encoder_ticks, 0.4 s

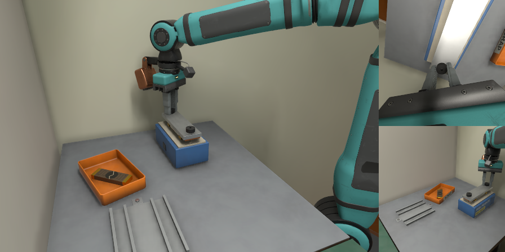R joints 14 -4 107 0 77 10, 591 -136 114, 0 0 -100, 41 91 0, 24. Camera 436 609 402, 11 -90 -42, -99 -13 0
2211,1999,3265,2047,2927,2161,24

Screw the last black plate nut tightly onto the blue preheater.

2211,1999,3266,2048,2927,2130,35
